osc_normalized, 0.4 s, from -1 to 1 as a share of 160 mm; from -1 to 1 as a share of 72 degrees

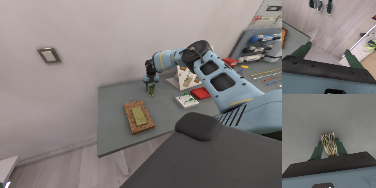R 596 -503 12, 1 0 -100, -57 -82 0, 41. L 320 161 284, 0 0 -100, 0 100 0, 110. Base. Head -40 40. Camera 174 -55 473, 59 -49 -64, -64 -77 0

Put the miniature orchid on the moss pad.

[-0.071, 0.041, 0.110, -0.001, 0.001, 0.179, 0.37, 0.000, 0.000, 0.000, 0.000, 0.000, 0.000, -1.00, 0.000, 0.000, 0.000, 0.000, 0.000]
